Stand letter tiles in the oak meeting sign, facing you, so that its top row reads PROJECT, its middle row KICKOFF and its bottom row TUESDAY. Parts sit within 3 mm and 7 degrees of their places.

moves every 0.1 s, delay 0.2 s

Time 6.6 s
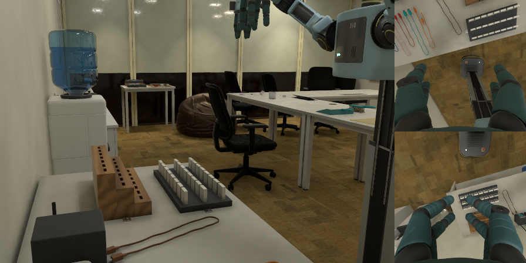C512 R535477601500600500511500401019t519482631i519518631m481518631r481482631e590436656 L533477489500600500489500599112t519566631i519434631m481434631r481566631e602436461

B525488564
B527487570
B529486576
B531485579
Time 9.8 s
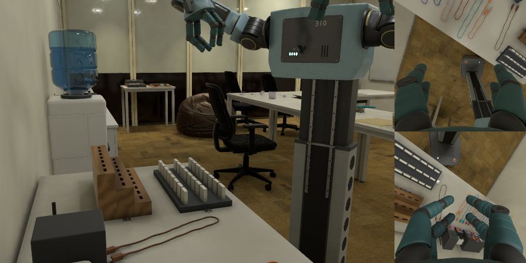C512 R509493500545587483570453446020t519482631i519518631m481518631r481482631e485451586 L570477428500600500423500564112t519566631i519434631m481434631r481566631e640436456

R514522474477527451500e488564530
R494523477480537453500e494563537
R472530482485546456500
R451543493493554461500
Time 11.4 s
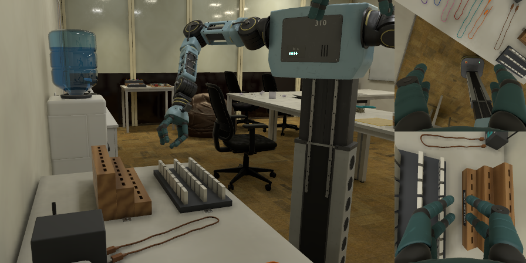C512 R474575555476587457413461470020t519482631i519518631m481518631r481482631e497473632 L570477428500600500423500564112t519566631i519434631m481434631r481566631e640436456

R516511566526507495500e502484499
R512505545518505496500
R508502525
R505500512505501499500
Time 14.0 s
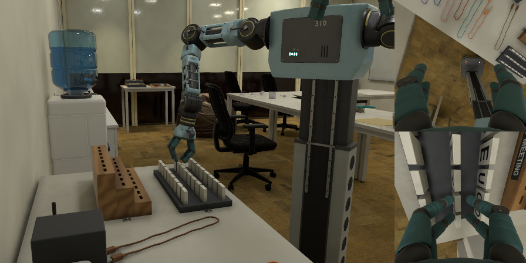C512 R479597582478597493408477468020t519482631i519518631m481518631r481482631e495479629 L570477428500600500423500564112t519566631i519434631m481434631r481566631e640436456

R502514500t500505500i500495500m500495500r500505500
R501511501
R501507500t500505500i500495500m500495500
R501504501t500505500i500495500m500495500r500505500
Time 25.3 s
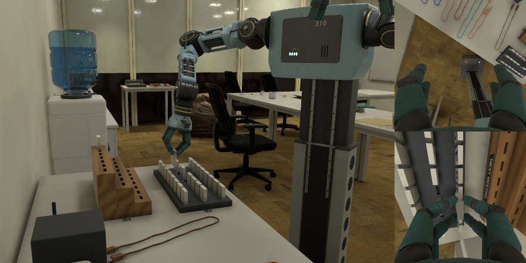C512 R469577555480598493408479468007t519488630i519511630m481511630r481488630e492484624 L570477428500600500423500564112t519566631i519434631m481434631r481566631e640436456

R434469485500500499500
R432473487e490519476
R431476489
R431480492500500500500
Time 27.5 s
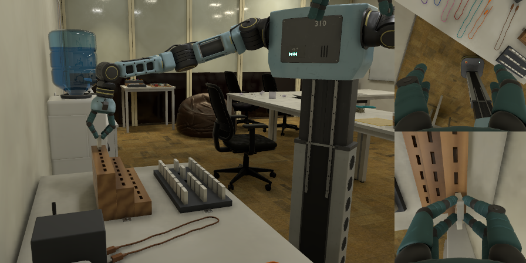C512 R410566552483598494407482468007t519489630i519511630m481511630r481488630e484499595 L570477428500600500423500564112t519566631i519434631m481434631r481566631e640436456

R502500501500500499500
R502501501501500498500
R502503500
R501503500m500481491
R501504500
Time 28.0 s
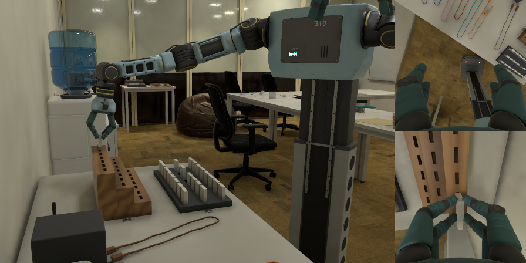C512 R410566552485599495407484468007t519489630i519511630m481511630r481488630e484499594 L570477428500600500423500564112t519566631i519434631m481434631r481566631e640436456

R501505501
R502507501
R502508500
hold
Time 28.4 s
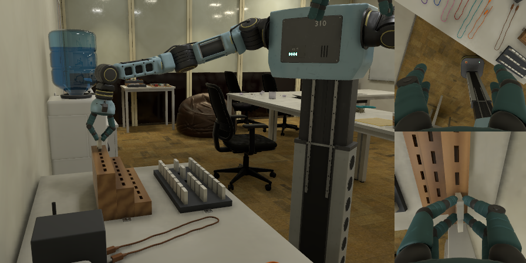C512 R410568552485599495407485468007t519489630i519511630m481511630r481488630e484500592 L570477428500600500423500564112t519566631i519434631m481434631r481566631e640436456

hold
hold
R502499501
hold
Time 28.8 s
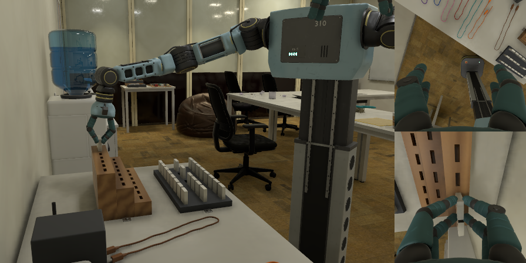C512 R410570552485599495407485468007t519489630i519511630m481511630r481488630e484501592 L570477428500600500423500564112t519566631i519434631m481434631r481566631e640436456

hold
Rt500506498i500491496m500490496r500511495
R503499501t500499500i500501500m500499500r500500499
Rt500498500i500502500m500502500r500498500
R504496501t500497500i500503500m500503500r500497500
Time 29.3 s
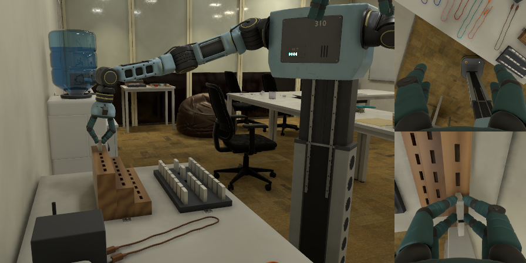C512 R410570552485599495407484468009t519487630i519513630m481512630r481487631e484501592 L570477428500600500423500564112t519566631i519434631m481434631r481566631e640436456

R503488501
R504479500
R508475500t500499500i500502500m500502500r500498500
R515476501t500498500m500503500r500498500
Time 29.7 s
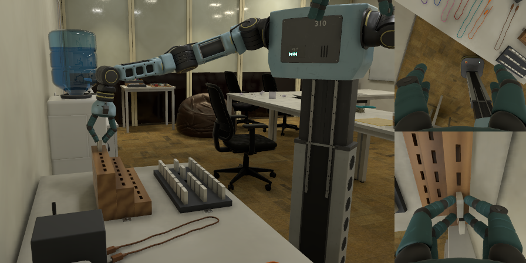C512 R411568552485599495407484468014t519485630i519515630m481514630r481485631e484500594 L570477428500600500423500564112t519566631i519434631m481434631r481566631e640436456

R525483502t500498501i500502501
R535491502499500501500t500498501i500502501
R545502503m500501501
R552511503499500501500r500499500
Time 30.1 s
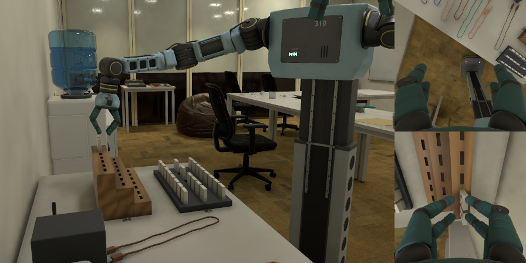C512 R417562552484599495407484468018t519483631i519517631m481517630r481483631e485497603 L570477428500600500423500564112t519566631i519434631m481434631r481566631e640436456

R558521503
R561528503499500501500
R564534503
R565538503499500501500
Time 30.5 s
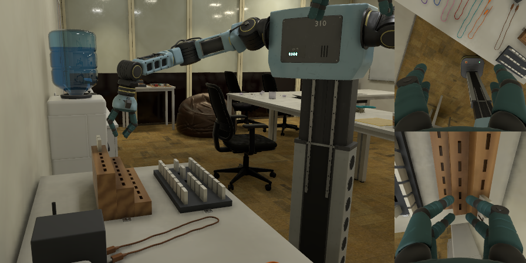C512 R433567553482598495407481468019t519482631i519517631m481518631r481482631e488493615 L570477428500600500423500564112t519566631i519434631m481434631r481566631e640436456

R565540503499500501500
R563540503499500501500
R559539504499500501500
R555538503499500501500
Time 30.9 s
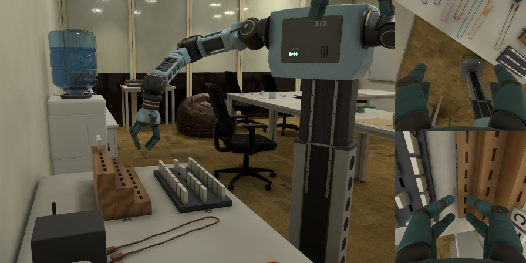C512 R453579554480598494408479468019t519482631i519517631m481518631r481482631e491491621 L570477428500600500423500564112t519566631i519434631m481434631r481566631e640436456

R547535503e502512498
R539531502
R525523502
R514516501
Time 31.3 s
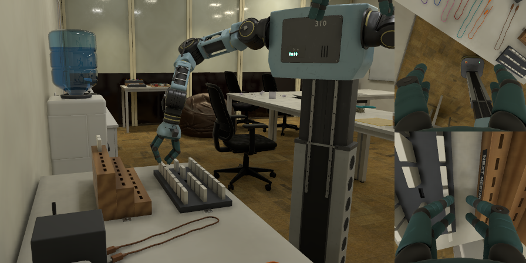C512 R469591555479597493408478469019t519482631i519517631m481518631r481482631e492494621 L570477428500600500423500564112t519566631i519434631m481434631r481566631e640436456

R505509501
hold
R501501500
hold
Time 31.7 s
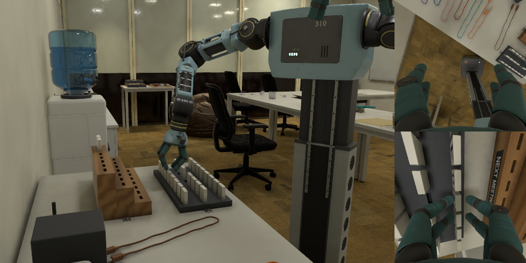C512 R472596555479598493408478469019t519482631i519517631m481518631r481482631e492497620 L570477428500600500423500564112t519566631i519434631m481434631r481566631e640436456

hold
hold
hold
R500500500
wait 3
R501505501500500501500
R501510501
R501514501
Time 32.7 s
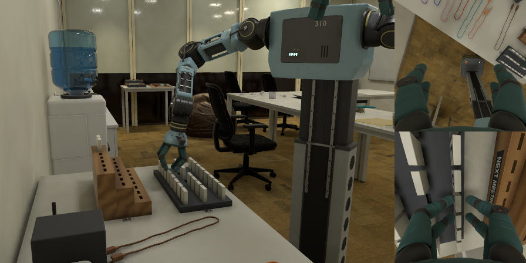C512 R472596555479598493408478469019t519482631i519517631m481518631r481482631e492497620 L570477428500600500423500564112t519566631i519434631m481434631r481566631e640436456

R501514500t500505500i500495500m500494500r500504501
R501511500
R501507500t500505500i500495500m500494500r500504500
Rt500505500i500495500m500494500r500506500
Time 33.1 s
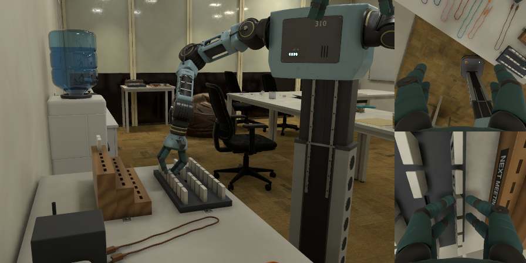C512 R472600555478597493408477469015t519485631i519515631m481515631r481484631e493500619 L570477428500600500423500564112t519566631i519434631m481434631r481566631e640436456

R501502501t500500499i500500499m500499500r500503500
R501501501t500505498i500491497m500491496r500509497
R501499501t500510495i500482492m500482491r500516492
R501490500t500515493i500477488m500476487r500522488
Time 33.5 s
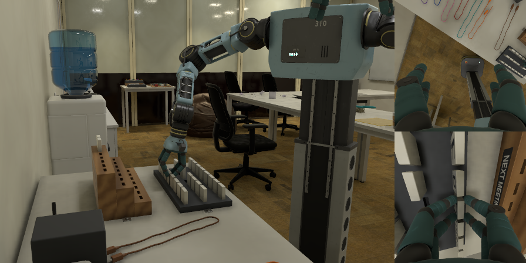C512 R472601555478597493408477468010t519487631i519514631m481513632r481487632e493501618 L570477428500600500423500564112t519566631i519434631m481434631r481566631e640436456

R500480500i500478489
R496470498i500479489r500521489
R491463496t500513494
R481459491m500478488
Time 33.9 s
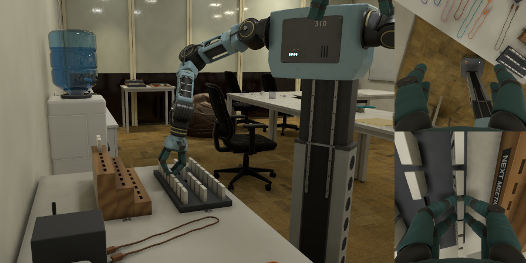C512 R472598555478597493408477468006t519489630i519511631m481511631r481488631e492498620 L570477428500600500423500564112t519566631i519434631m481434631r481566631e640436456

R470457487500500499500
R459456483
R451456479500500498500
R446457478
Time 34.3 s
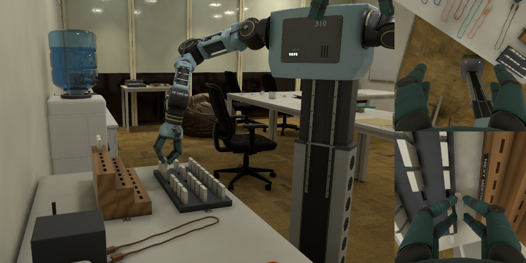C512 R465585552479597493408478469006t519489630i519511630m481511631r481488631e491493620 L570477428500600500423500564112t519566631i519434631m481434631r481566631e640436456

R443459478500500498500
R440462479
R439465480501500499500
R440470483501500499500
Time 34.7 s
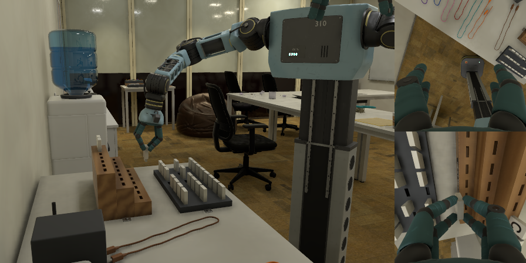C512 R445571544481598493407480469006t519489630i519511630m481511631r481488631e488495614 L570477428500600500423500564112t519566631i519434631m481434631r481566631e640436456

R443476486
R448484492
R454492497500500500500
R464501504
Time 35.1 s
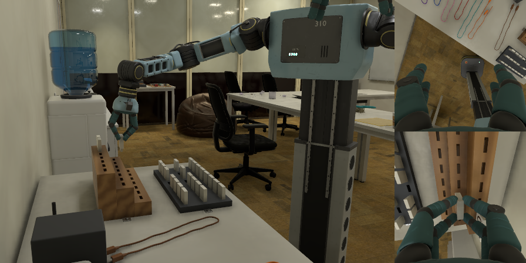C512 R425562539484598494407482468006t519489630i519511630m481511631r481488631e485500600 L570477428500600500423500564112t519566631i519434631m481434631r481566631e640436456

R473507508
R484511508
R492511506
hold
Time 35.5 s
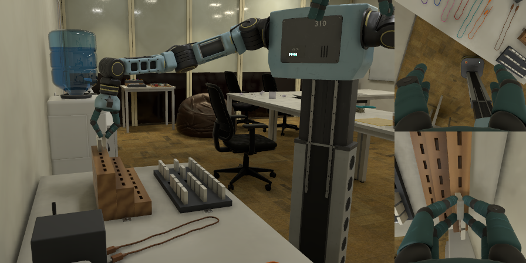C512 R415564540484599494407483468006t519489630i519511630m481511631r481488631e484500591 L570477428500600500423500564112t519566631i519434631m481434631r481566631e640436456

hold
hold
hold
hold
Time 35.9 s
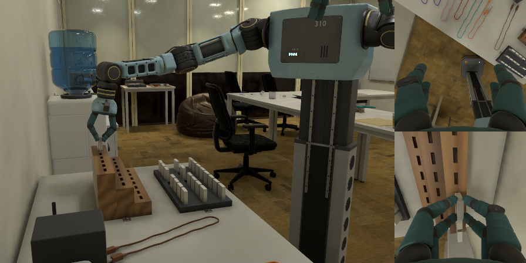C512 R414566541483598494407482468006t519489630i519511630m481511631r481488631e484501590 L570477428500600500423500564112t519566631i519434631m481434631r481566631e640436456

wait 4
R502500500500499500500
R502501500500498500500
R502502500
R502503501
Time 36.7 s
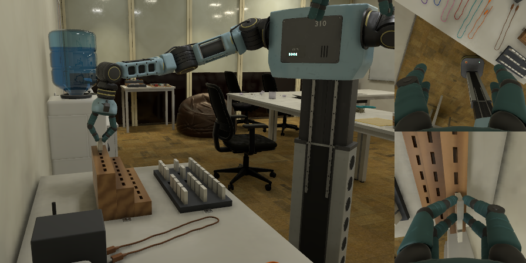C512 R414566541483598494407482467006t519489630i519511630m481511631r481488631e484501590 L570477428500600500423500564112t519566631i519434631m481434631r481566631e640436456

R502504501
R502506501
R502507501
R502507500
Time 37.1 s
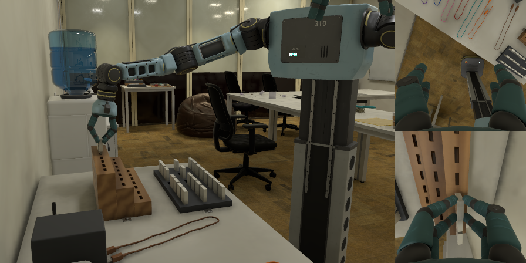C512 R414568541484598494407482467006t519489630i519511630m481510631r481488631e484502590 L570477428500600500423500564112t519566631i519434631m481434631r481566631e640436456

R502505500
hold
hold
hold
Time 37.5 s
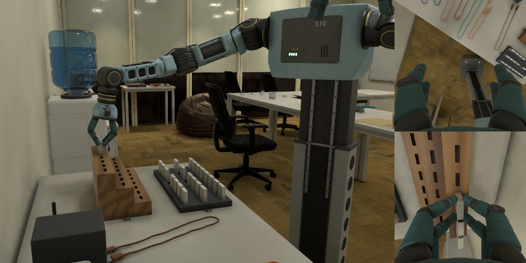C512 R414570541483598494407482467006t519489630i519511630m481510631r481488631e485502589 L570477428500600500423500564112t519566631i519434631m481434631r481566631e640436456

hold
R502499501t500507497i500489495m500489495r500511495
Rt500501500i500501500m500501500r500501500
R503499501t500498500i500502500m500502500r500498500
R503496501t500496500i500504500m500504500r500496500
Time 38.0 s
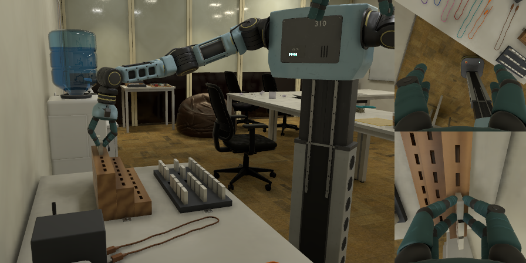C512 R414570541483598494407482467008t519488630i519512631m481511631r481487631e485502589 L570477428500600500423500564112t519566631i519434631m481434631r481566631e640436456

R503488501
R503479501e498490507
R508475502t500498500i500502500m500503500r500498500
R515476502m500503500
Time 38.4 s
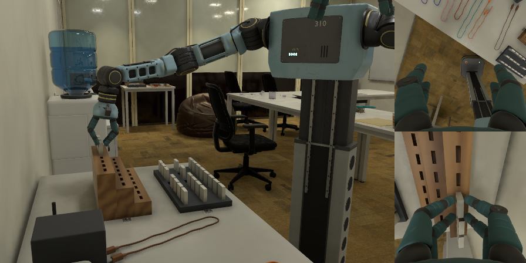C512 R415566541483598494407482467016t519484630i519516631m481515631r481483631e484501591 L570477428500600500423500564112t519566631i519434631m481434631r481566631e640436456

R527482504i500502500
R539489506500500501500
R551498508
R560506509
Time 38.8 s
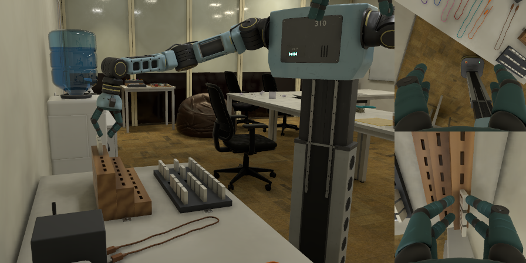C512 R421561542483598494408482467019t519483630i519518631m481518631r481482631e485498600 L570477428500600500423500564112t519566631i519434631m481434631r481566631e640436456

R567513510499500500500t500499500
R571518511
R573522511
R573525511500500500500
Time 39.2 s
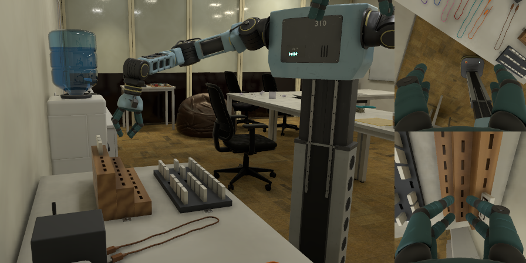C512 R440564545481598493408480467020t519482631i519518631m481518631r481482631e488493614 L570477428500600500423500564112t519566631i519434631m481434631r481566631e640436456

R573527511
R573528511
R572528511499501500500
R571529511
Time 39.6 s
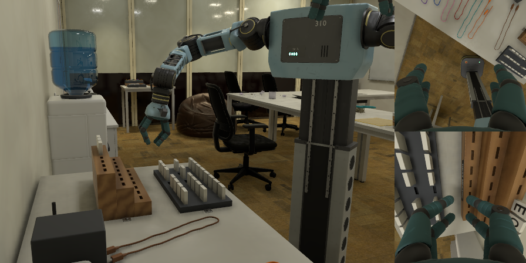C512 R463573548480598494408479467020t519482631i519518631m481518631r481482631e490489621 L570477428500600500423500564112t519566631i519434631m481434631r481566631e640436456

R570530510
R568531510
R564530509500500500500
R560529509
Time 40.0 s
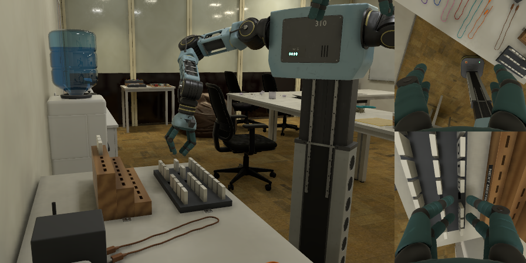C512 R485582551479598493408478468020t519482631i519518631m481518631r481482631e492492622 L570477428500600500423500564112t519566631i519434631m481434631r481566631e640436456

R552527508500500501500
R543525507
R528520504
R515515502
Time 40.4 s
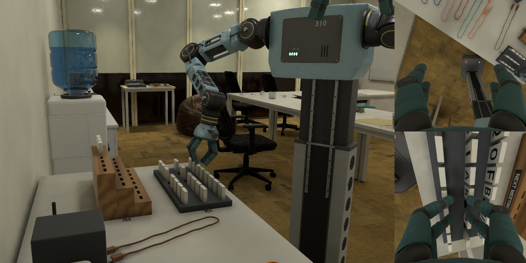C512 R503592554478597493408477468020t519482631i519518631m481518631r481482631e494501621 L570477428500600500423500564112t519566631i519434631m481434631r481566631e640436456

R506509501
hold
hold
hold
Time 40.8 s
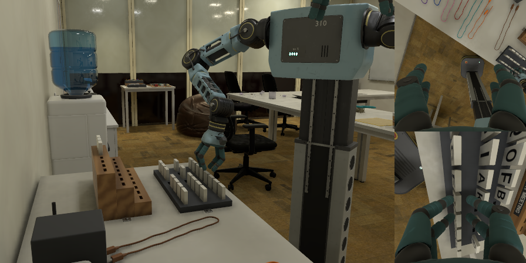C512 R506596554478597493408477468020t519482631i519518631m481518631r481482631e496504621 L570477428500600500423500564112t519566631i519434631m481434631r481566631e640436456

hold
hold
hold
R499500500
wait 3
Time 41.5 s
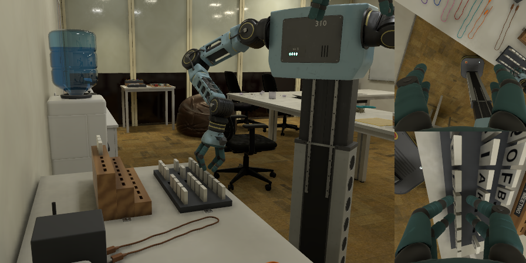C512 R506596554479597493408478468020t519482631i519518631m481518631r481482631e496504621 L570477428500600500423500564112t519566631i519434631m481434631r481566631e640436456

hold
R501505501
R501511501e500505496
R501515501
R501514501t500504500i500496500m500495500r500505500
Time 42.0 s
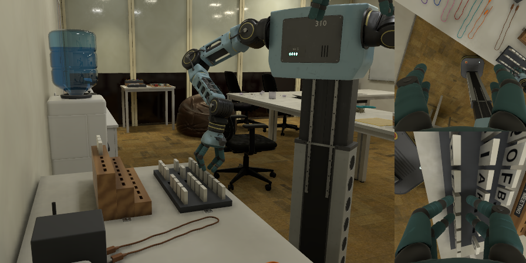C512 R506598554478597493408477468020t519482631i519518631m481518631r481482631e496505620 L570477428500600500423500564112t519566631i519434631m481434631r481566631e640436456

R501511501
R501507501499500500500m500495500r500505500
R501504501t500504500i500496500m500495500r500505500
R501502501i500496501m500499500r500501500
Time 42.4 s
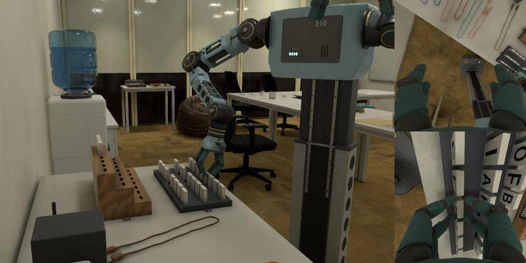C512 R506601554478597493408477468013t519485631i519515631m481514631r481486631e496507619 L570477428500600500423500564112t519566631i519434631m481434631r481566631e640436456

Rt500504501
R500498501t500503498i500493497m500491496r500509496
R500490500t500508496i500485492m500482492r500517492
R500480500t500512493i500478488m500476488r500523488
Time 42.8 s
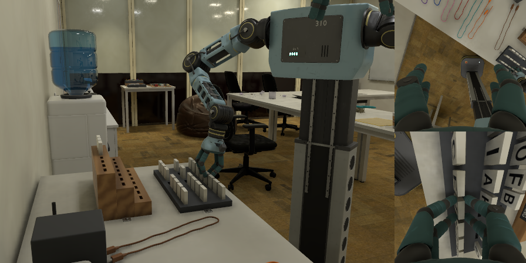C512 R506601555479597493408477468009t519488631i519513631m481513631r481488631e496507619 L570477428500600500423500564112t519566631i519434631m481434631r481566631e640436456

R497468498i500480489
R491459496r500522489
R478454491i500481490m500479489
R465454486501500499500
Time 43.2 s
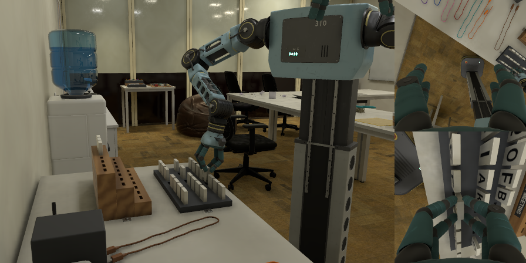C512 R505593554479597492408477468006t519488630i519511630m481511631r481488631e495502621 L570477428500600500423500564112t519566631i519434631m481434631r481566631e640436456

R452457481
R444461478
R439466476500500499500
R437470475500500499500
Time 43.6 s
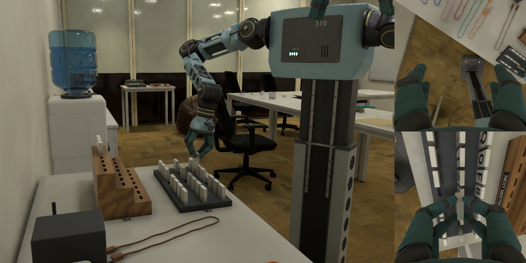C512 R491579549480598493408478468006t519488630i519511630m481511630r481488631e492494621 L570477428500600500423500564112t519566631i519434631m481434631r481566631e640436456

R435474474
R434476475500500499500
R433479475
R433480476
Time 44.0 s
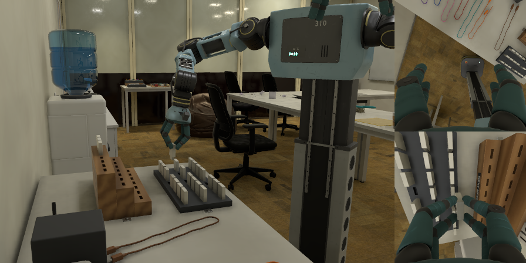C512 R470571540481598494407480468006t519488630i519511630m481511630r481488631e490495617 L570477428500600500423500564112t519566631i519434631m481434631r481566631e640436456

R432482477500500500500e491515464
R431484478e490513457
R430486480500500500500
R430488483
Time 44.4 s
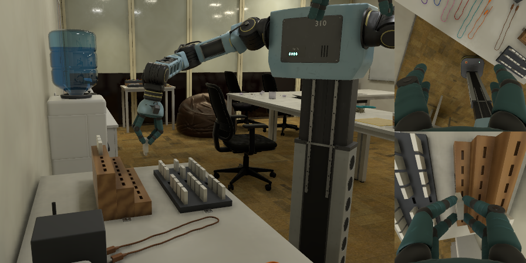C512 R445564532483598494407482468006t519488630i519511630m481511630r481488631e487499606 L570477428500600500423500564112t519566631i519434631m481434631r481566631e640436456

R435492489
R443496495501500501500
R456502503501500501500
R470507508
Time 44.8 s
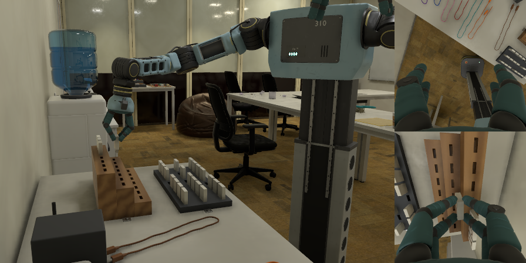C512 R426562528484599494407483468006t519488630i519511630m481511630r481488631e484501590 L570477428500600500423500564112t519566631i519434631m481434631r481566631e640436456

R483510509
R493510506
R498507503
hold
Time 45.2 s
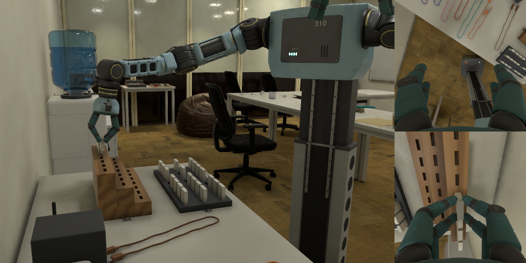C512 R418565530484599494407483468006t519488630i519511630m481511630r481488631e484501584 L570477428500600500423500564112t519566631i519434631m481434631r481566631e641436456

hold
R501500501
hold
hold
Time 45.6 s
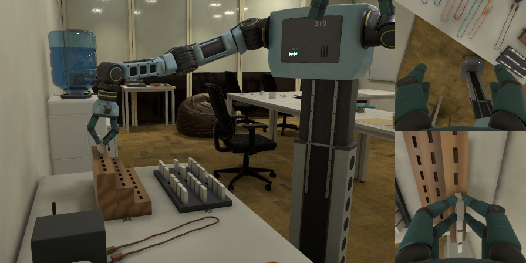C512 R418566530483598494407482468006t519488630i519511630m481511630r481488631e485502583 L570477428500600500423500564112t519566631i519434631m481434631r481566631e640436456

R501500501501501500500
R501502500501501499500
R502503500
R502504501
R502505501
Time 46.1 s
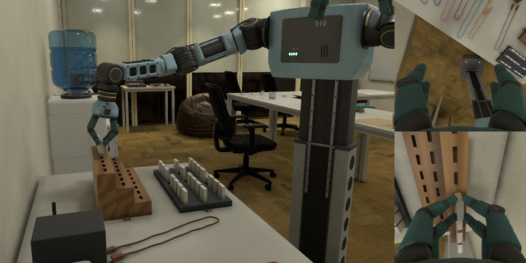C512 R417567530484599495407483468006t519488630i519511630m481511630r481488631e485502582 L570477428500600500423500564112t519566631i519434631m481434631r481566631e640436456

R502506501
R501507501
R501507501
R502505500
